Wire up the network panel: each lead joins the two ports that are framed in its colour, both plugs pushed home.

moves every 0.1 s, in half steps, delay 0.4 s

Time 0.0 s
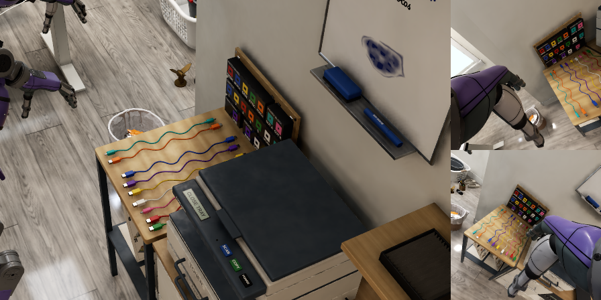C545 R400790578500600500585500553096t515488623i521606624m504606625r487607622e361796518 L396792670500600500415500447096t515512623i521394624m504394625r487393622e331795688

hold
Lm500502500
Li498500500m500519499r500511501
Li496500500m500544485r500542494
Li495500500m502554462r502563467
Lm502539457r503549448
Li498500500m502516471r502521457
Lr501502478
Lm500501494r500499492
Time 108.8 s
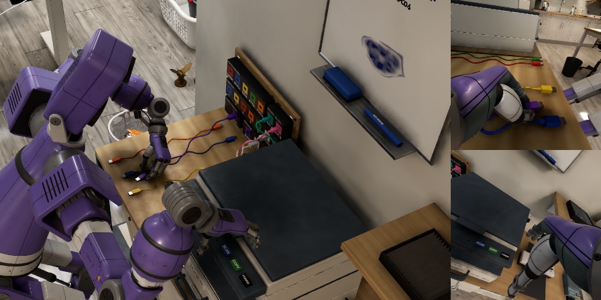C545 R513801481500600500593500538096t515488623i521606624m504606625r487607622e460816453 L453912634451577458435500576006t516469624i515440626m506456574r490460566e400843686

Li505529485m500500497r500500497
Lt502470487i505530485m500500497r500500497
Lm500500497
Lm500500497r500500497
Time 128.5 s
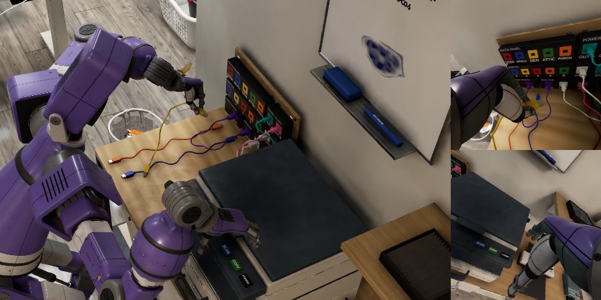C545 R513801481500600500593500538096t515488623i521606624m504606625r487607622e460816453 L497858657527595487458500409002t520465624i516441626m506455562r490457556e415821686

L531532554503442476500t499470487i506530485e535522481
L534532555504444473500e536524478
L535532549506450474500t499473488i506528487
L534532543508460480500t499470486i506531484
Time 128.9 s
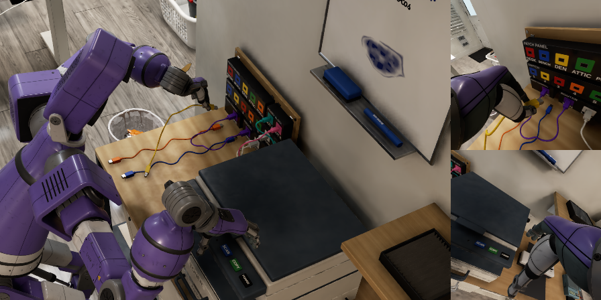C545 R513801481500600500593500538096t515488623i521606624m504606625r487607622e460816453 L504864668540591500500500400002t521465624i516441626m506455562r490457556e422826683

L536528533507474487500
L534522525503484494500
L521512514
L507504505501498497500t498473489i505528487
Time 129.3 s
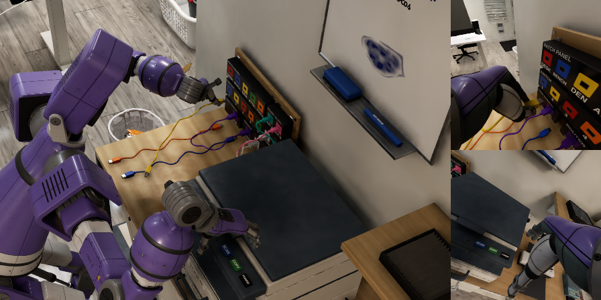C545 R513801481500600500593500538096t515488623i521606624m504606625r487607622e460816453 L511870680552583521537500407002t520465624i516441626m506455562r490457556e430831678

L500500500t498476490i505526488
Lt497484494i503518493r500499499
Lt498486495i503516494
hold
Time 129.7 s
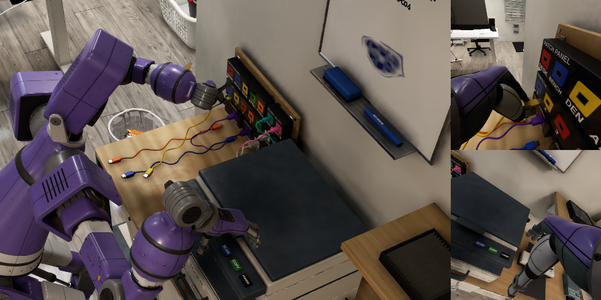C545 R513801481500600500593500538096t515488623i521606624m504606625r487607622e460816453 L517874685553580528546500411002t519465624i516441626m506455562r490457556e434833675

Lr500500501
hold
hold
L506500503
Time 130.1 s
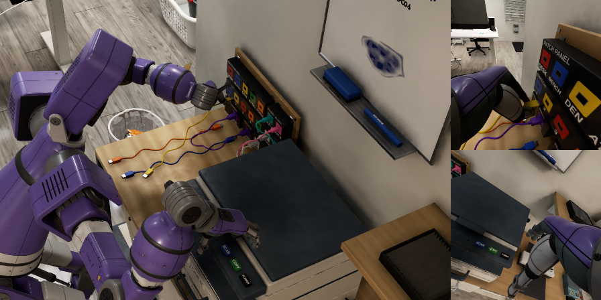C545 R513801481500600500593500538096t515488623i521606624m504606625r487607622e460816453 L517874684554580528546500411003t516466624i516441626m506455562r490456555e434833675

L512500510
L512500510
L511500508
L512500505
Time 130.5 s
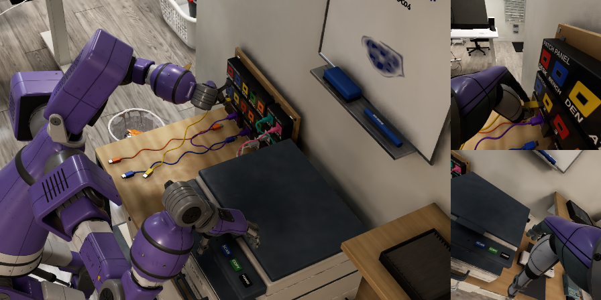C545 R513801481500600500593500538096t515488623i521606624m504606625r487607622e460816453 L517874684554580528546500411003t515466624i516441626m506455562r490456556e434833675

L511500503t502485495i502515494
hold
Lt503482494i503519493
Lt504479493i504522492
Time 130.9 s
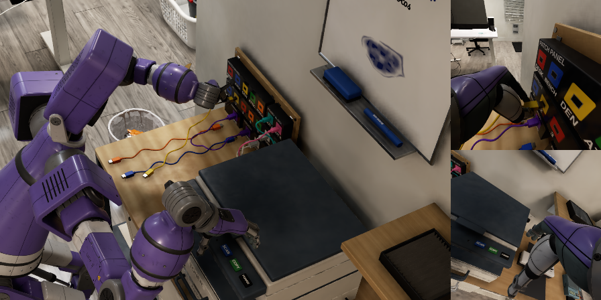C545 R513801481500600500593500538096t515488623i521606624m504606625r487607622e460816453 L519874686553580528546500411003t515466624i516441626m506455562r490456556e435833674

Lt504476491i504525490
Lt505471487i506531485
L504500500t505467484i505537480
L507500496t506467483i506537479
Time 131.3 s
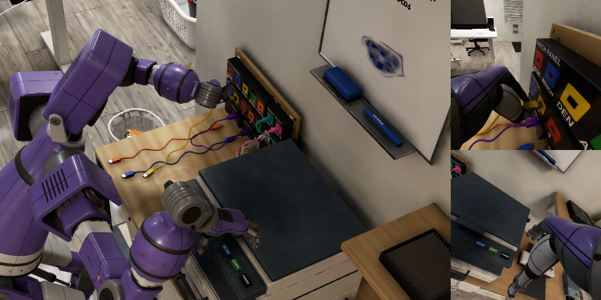C545 R513801481500600500593500538096t515488623i521606624m504606625r487607622e460816453 L520874687553580528546500411003t515466624i516440626m506455562r490456556e436833673

L508500498500496500500
L511500499500492500500i508537480
L513500500500490500500
L514502501499490498500
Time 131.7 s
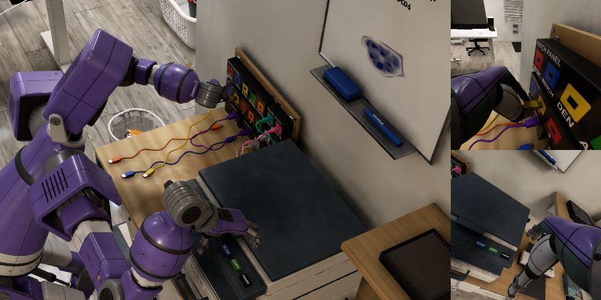C545 R513801481500600500593500538096t515488623i521606624m504606625r487607622e460816453 L520874687553580528546500411001t515464624i516440626m506455562r490456556e436833673

L514502501499490498500e523494483
L516500500500490500500
L517500502502490499500
L520502503501492497500
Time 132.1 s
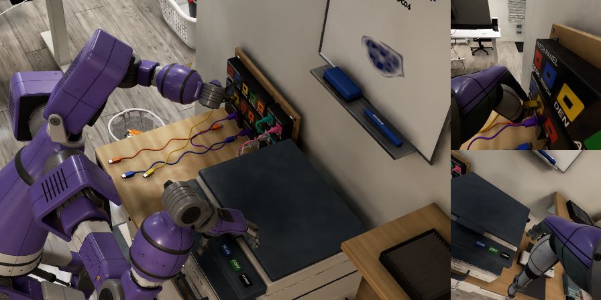C545 R513801481500600500593500538096t515488623i521606624m504606625r487607622e460816453 L521874686552580531551500414001t515464624i515440626m506455562r490456556e438834671

L519502506
L519502506t507468484
L516502505500500500500
hold
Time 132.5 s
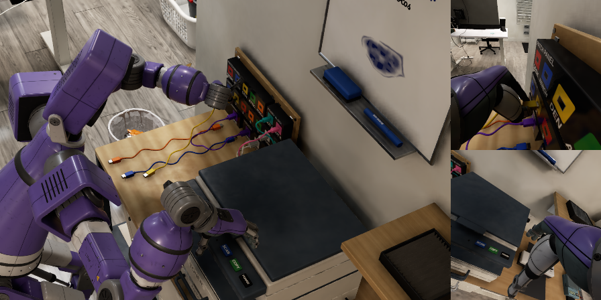C545 R513801480500600500593500538096t515488623i521606624m504606625r487607622e459816452 L522874686549580535558501419001t513463623i515440626m506455562r490456556e443833667

hold
hold
hold
L504502503501518497500
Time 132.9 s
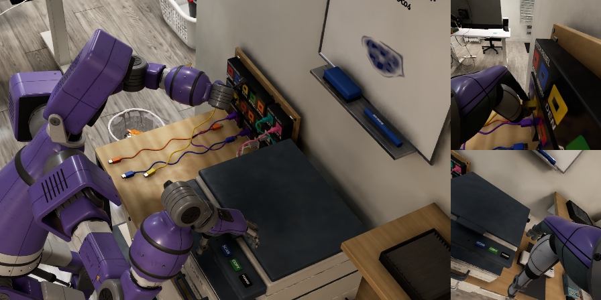C545 R513801481500600500593500538096t515488623i521606624m504606625r487607622e459816452 L523874687548580536560501420000t512462623i515439626m506455562r490456556e444833666

L493502504501532497500t506475489i506530486
L493500504499528498500t502491497i502511497
L499500503500512500500t498500499i500499500
Lt497499499i499498500
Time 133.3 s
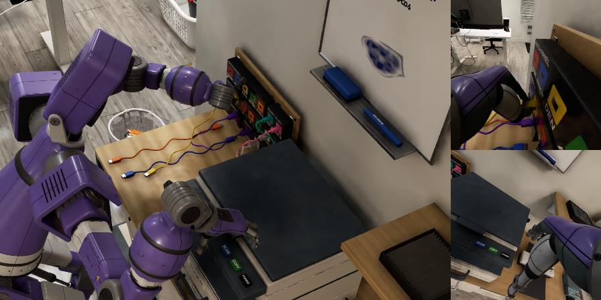C545 R513801480500600500593500538096t515488623i521606624m504606625r487607622e459816452 L523874687548580536560501420000t512462623i515439626m506455562r490456556e444833666

Lt498500499i500498500
Lt499501500i500498500
L498500501t500505500i500495499m500500502r500501501
Lt501507500r500502505
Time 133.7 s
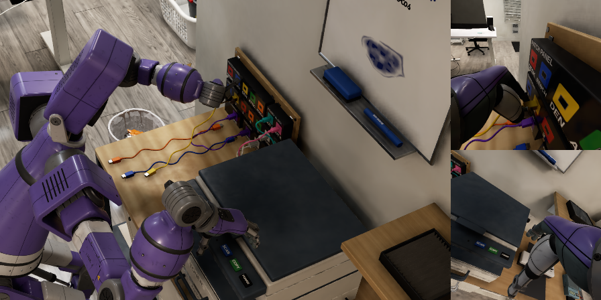C545 R513801481500600500593500538096t515488623i521606624m504606625r487607622e459816452 L522874687554580528546500411003t514465624i515439626m506455562r490456556e438833672

Lt502506501i500498500m500500505
Lt502503501i500501500m500503506r500501505
Lm500501507r500501505
Lm500500505r500501504
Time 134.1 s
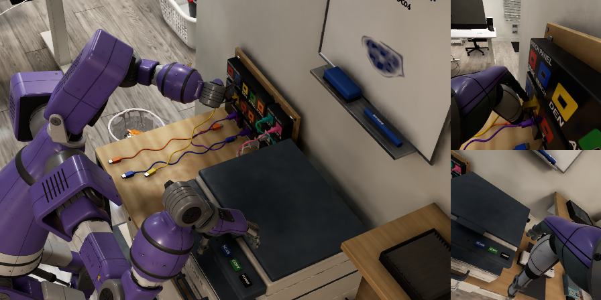C545 R513801481500600500593500538096t515488623i521606624m504606625r487607622e459816452 L522874687553580528546500411009t512469623i515434626m506455563r490457557e437833672

Lm500499504r500501503
hold
hold
L487478493498508501500t501497499i500504499
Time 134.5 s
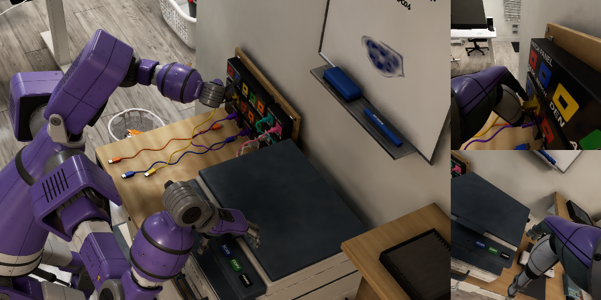C545 R513801481500600500593500538096t515488623i521606624m504606625r487607622e459816452 L522874687553580528546500411013t514473624i515433626m506457571r490459564e437833672

L471458484497516504500t502488497i502513496m500500499r500500499
L458450472498532508500t501497499i500503499m500500501r500500501e447468542
L455460463498548513500t501489497i501510497m500500499r500500499e436468546
L454478452497558515500t502481493i503518493m500500497r500500497e431478541
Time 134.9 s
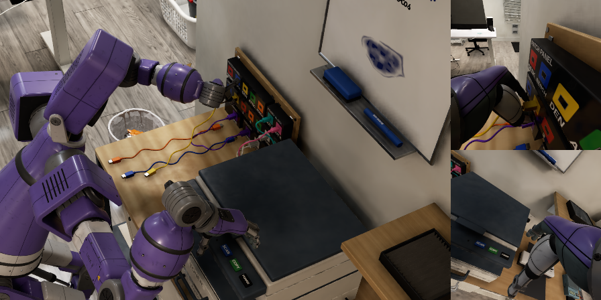C545 R513801481500600500593500538096t515488623i521606624m504606625r487607622e459816452 L522873687554580527545500411012t515472624i515434625m506457574r490460566e436832673

L458500443497560515500t502477491i504522490e438488533
L465516435499560514500t499511504i498488504m500500502r500500502
L467526429500562513500t499513504m500500502
L470526432502560512500m500500502
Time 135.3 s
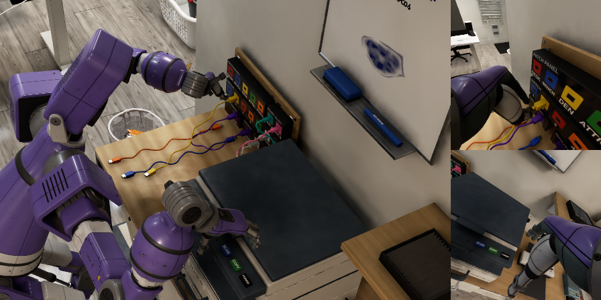C545 R513801481500600500593500538096t515488623i521606624m504606625r487607622e460816453 L512865678553584509516501401000t516459621i517448621m506457572r490460564e424827682

L472528440504560512500m500500501
L476528442503562510500e459498513
L477526444502564508500e460498510
L477524444503562505500e464496510
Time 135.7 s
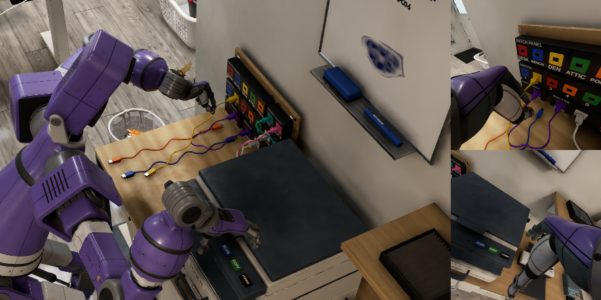C545 R513801481500600500593500538096t515488623i521606624m504606625r487607622e459816452 L506868665545589490477501403005t515468624i516438625m507457573r490460566e416827685

L477526444502562504500
L478524446501562502500t500499500
L479522448500562500500
L479524448497560499500
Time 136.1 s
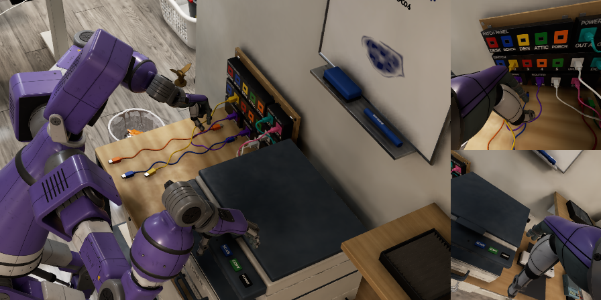C545 R513801481500600500593500538096t515488623i521606624m504606625r487607622e460816453 L500875651530592474433501426009t515471624i515436625m507457574r490460566e406827688

L478526446497562499500
L478526446495562498500e502496499
L479526443493562499500
L480526445491562500500
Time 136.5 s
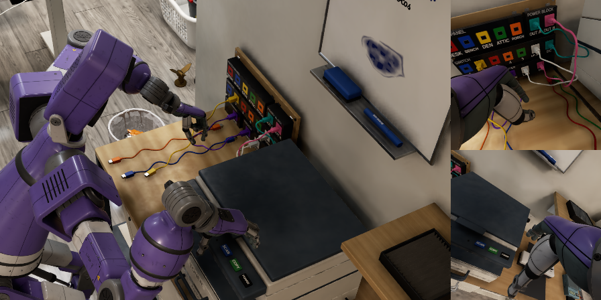C545 R513801481500600500593500538096t515488623i521606624m504606625r487607622e459816452 L495879641517592466410500457009t515470624i515436625m507457574r490460566e402827689

L479526443489562501500
L478526442489562501500
L476528438488562504500
L477530435488562507500
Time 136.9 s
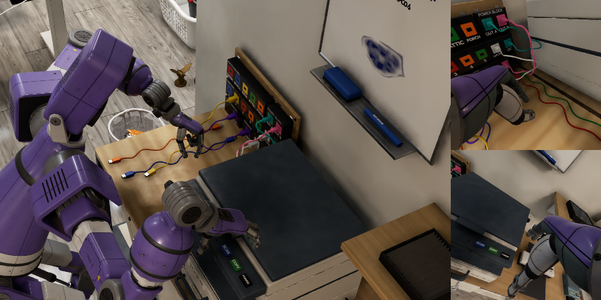C545 R513801481500600500593500538096t515488623i521606624m504606625r487607622e459816452 L489885627498590457400500505008t515470624i515436625m507457574r490460566e404827689

L477530431486562508500
L474532426487562509500
L471532425488560511500
L469538426489556513500e572540448
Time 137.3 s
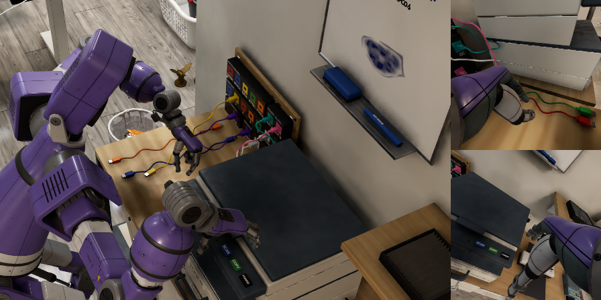C545 R513801481500600500593500538096t515488623i521606624m504606625r487607622e459816452 L485890616479587455409500542008t515470624i515436625m507457574r490460566e410831687

L472542435492546511500
L476546456495532507500
L481546474497518504500
L490530490
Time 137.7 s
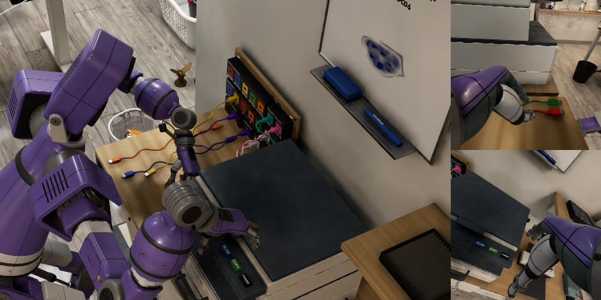C545 R513801481500600500593500538096t515488623i521606624m504606625r487607622e459816452 L478897601454580462436500577008t515470624i515436625m507457574r490460566e424841679

L496512497500502500500
hold
hold
L484506491
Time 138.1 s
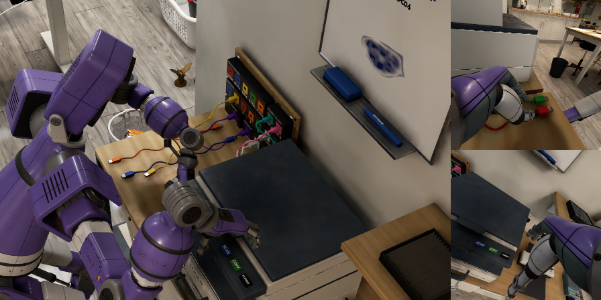C545 R513801481500600500593500538096t515488623i521606624m504606625r487607622e459816452 L473906593443576470453500588008t515470624i515436625m507457574r490460566e433849669

L468514483
L466520482
L476520488
L485522492e496504500
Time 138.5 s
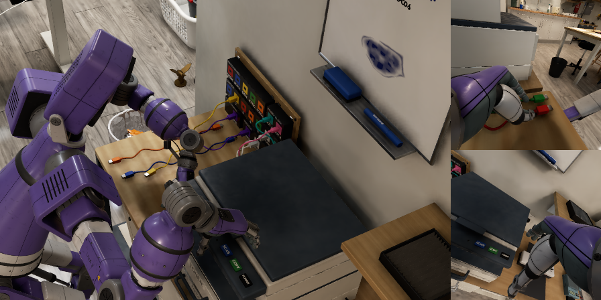C545 R513801481500600500593500538096t515488623i521606624m504606625r487607622e459816452 L472907592443577470454500589008t515470624i515436625m507457574r490460566e433850670

L491522496
L497514499
hold
hold
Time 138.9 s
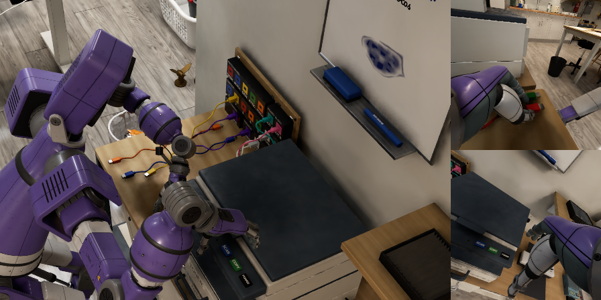C545 R513801481500600500593500538096t515488623i521606624m504606625r487607622e459816452 L467910589443576470454500589008t515470624i515436625m507457574r490460566e431852670

Lt499498500i500502500
Lt498495500i500505500
hold
Lt499495500i501506500
Lt499494498i501506498
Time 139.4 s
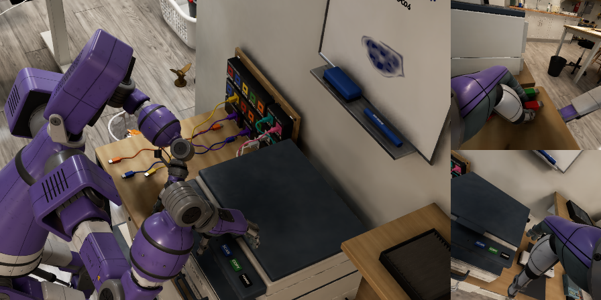C545 R513801481500600500593500538096t515488623i521606624m504606625r487607622e460816453 L466912589443576470453500589008t516470624i515436625m507457574r490460566e431852670

Lt500482493i503517493m500500498r500500497
Lt502472488i505526487m500500497
Lt502469486i505528486m500500497r500500497
Lm500500497r500500497
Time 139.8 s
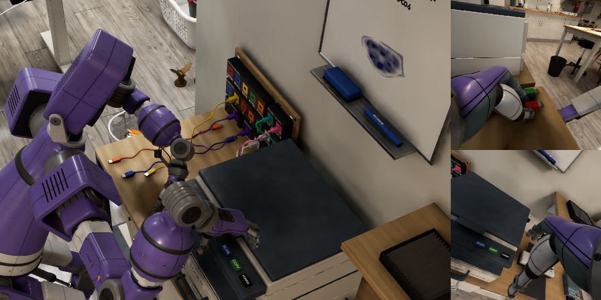C545 R513801481500600500593500538096t515488623i521606624m504606625r487607622e460816453 L466912589443576470453500588004t516468625i516440626m507457574r490460566e431852670

Lm500500497r500500497
Lm500500497r500500497
Li505528486m500500497r500500497
hold
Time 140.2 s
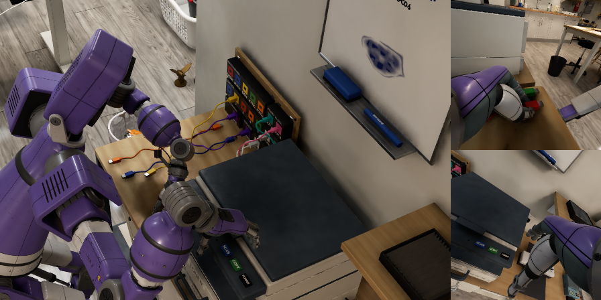C545 R513801481500600500593500538096t515488623i521606624m504606625r487607622e460816453 L466913589443576470453500589002t517466624i516441625m507456570r490460562e431852670

L500496500m500500497r500499497
L501472502
L504442507502498499500t502474489i505525489m500500497
L501414520501492497500t501482493i503518493r500499499
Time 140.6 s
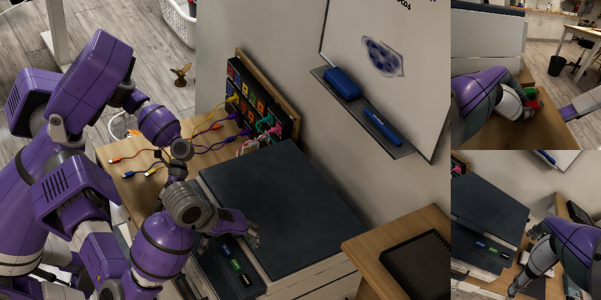C545 R513801481500600500593500538096t515488623i521606624m504606625r487607622e460816453 L466913589443576470453500589002t517466624i516441625m507456567r490460559e431852670

L495396532503488496500t500487496i502513496m500499498e466438547
L489382542503486496500t500485495i502515495r500498499e456426553
L488376545503484496500t501482494i503518493e448426548
L489374547502484495500t502479492i504521491e441430543
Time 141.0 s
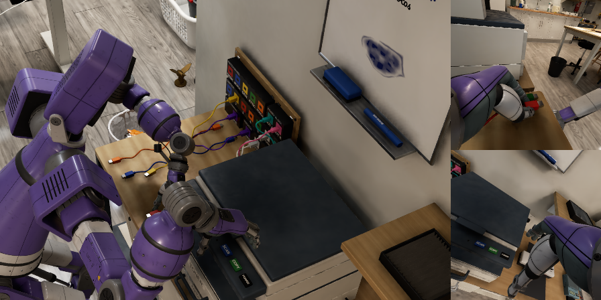C545 R513801481500600500593500538096t515488623i521606624m504606625r487607622e460816453 L466905590444577470453500588002t517466624i516441625m507456564r490459556e430849672

L489374547503484494500t502476490i504524489
L488374545504484495500t503473489i505526488
L488378541504482498500t503470487i503529486
L490384537502482499500t505471487i502529485e452450516
